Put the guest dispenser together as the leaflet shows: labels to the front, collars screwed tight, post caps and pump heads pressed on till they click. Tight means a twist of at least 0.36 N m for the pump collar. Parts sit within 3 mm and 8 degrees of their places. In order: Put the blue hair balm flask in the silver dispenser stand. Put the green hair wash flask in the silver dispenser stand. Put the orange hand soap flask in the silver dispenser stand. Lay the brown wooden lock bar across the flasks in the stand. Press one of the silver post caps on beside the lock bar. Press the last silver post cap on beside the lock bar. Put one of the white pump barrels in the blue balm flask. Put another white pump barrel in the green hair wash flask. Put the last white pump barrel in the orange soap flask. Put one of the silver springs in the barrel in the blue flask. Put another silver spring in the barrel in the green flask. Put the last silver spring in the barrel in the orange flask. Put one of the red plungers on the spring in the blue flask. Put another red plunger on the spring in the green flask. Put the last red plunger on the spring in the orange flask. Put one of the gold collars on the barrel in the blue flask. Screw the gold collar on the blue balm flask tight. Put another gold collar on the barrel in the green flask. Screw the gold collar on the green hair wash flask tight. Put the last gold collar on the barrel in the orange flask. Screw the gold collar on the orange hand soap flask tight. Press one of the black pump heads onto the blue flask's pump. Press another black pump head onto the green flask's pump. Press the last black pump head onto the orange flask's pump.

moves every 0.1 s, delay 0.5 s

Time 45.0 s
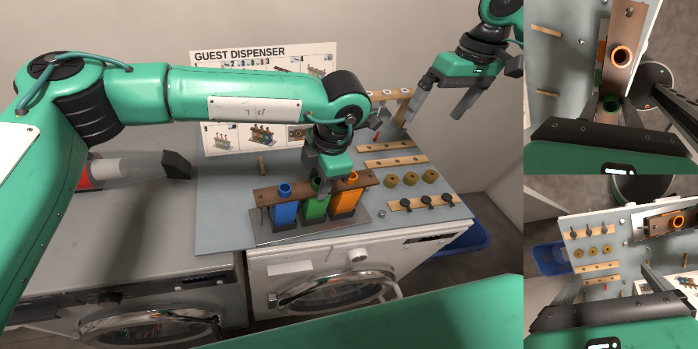C549 R591579362494600498402493481110e649557293 L531607332500600500522500403043e438545321

Re499498501
hold
hold
hold
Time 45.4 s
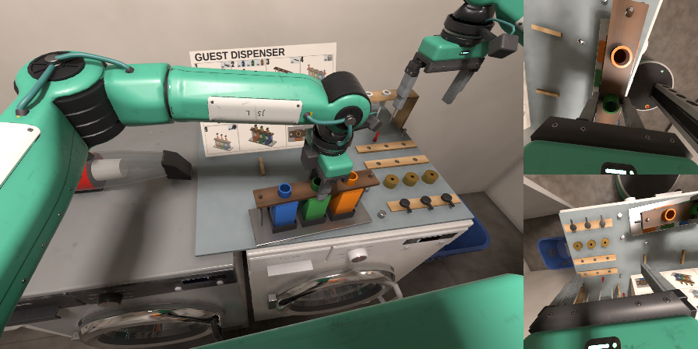C549 R586574366499600499402499479110e644555302 L531607333500600500522500403043e438545321

hold
hold
R498498498
R498497497
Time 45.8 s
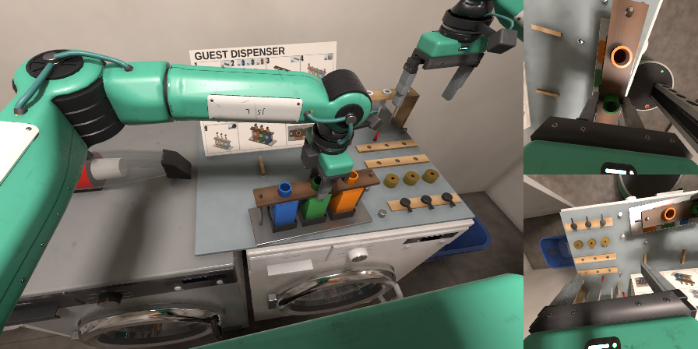C549 R585572366500600500402500479110e643553303 L531607333500600500522500403043e438544321

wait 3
R499496499500500500460 L499500499500500500514
R498496498500498500460 L499500499500500500511
R495506496500488500460 L499497499
R492520493500477500460 L497493499
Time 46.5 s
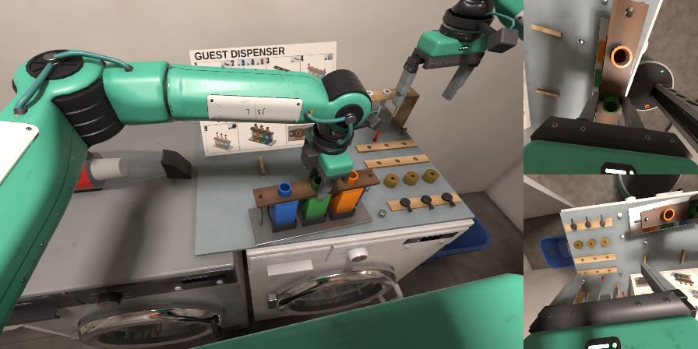C549 R585572365500600500402500479110e643553303 L531607333500600500522500403043e438544321

R491533491500469500474 L484484496
R490540490500465501500 L469476493
R488543489500464501500 L458472492
R487543489501464500500 L454473492
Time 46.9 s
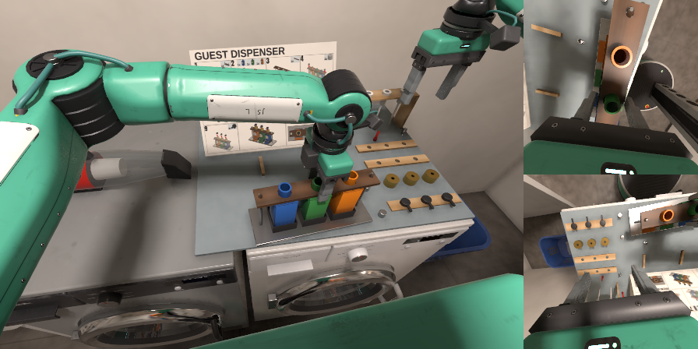C549 R585572365500600500403500476065e643553303 L531607333500600500522500403054e438545321

R488543489501463500500 L453475491
R489543489500463500500 L452475490
R490543489500463501500 L452476490
R489542490500464501500 L451478491
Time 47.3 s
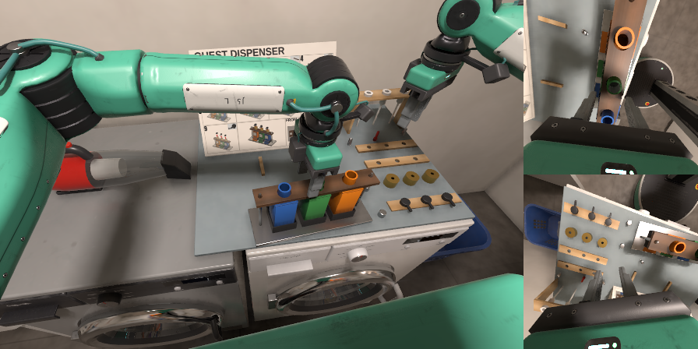C549 R581586362500600500424500435032e644557300 L522600331500600500522500403054e431541320

R489540490500464500500e499507501 L449482491
R490537491500467500500 L448484490
R493530494500478500500 L447488490
R496523495500490500500 L447491490
